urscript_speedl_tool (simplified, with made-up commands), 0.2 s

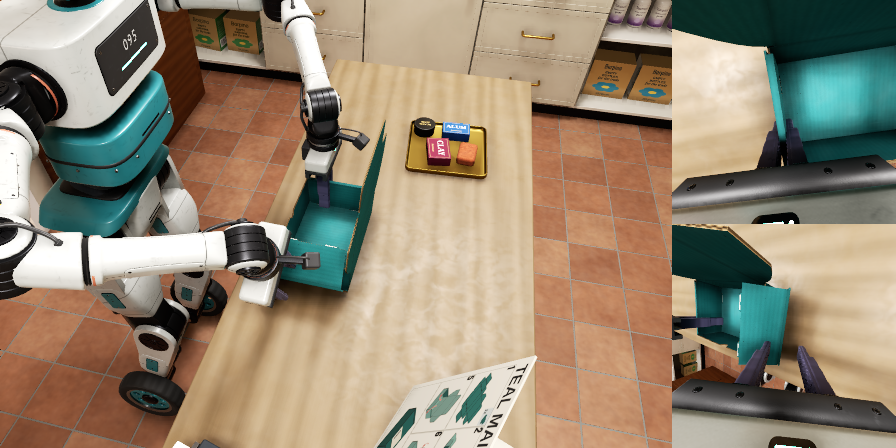R -101 807 607, 12 88 45, -23 47 -85, 50. L -29 871 885, 1 100 0, -25 0 -97, 9. Base. Camera 889, 0 73 68, 100 1 0

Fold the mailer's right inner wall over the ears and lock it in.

right: speedl(in_tool([0.003, -0.077, 0.037, 0.03, 0.00, 0.00]), a=5)
right: rq_move(155)
left: speedl(in_tool([0.000, 0.000, 0.000, 0.00, 0.00, 0.00]), a=5)
left: rq_move(246)
set_base([0.000, 0.000, 0.00])
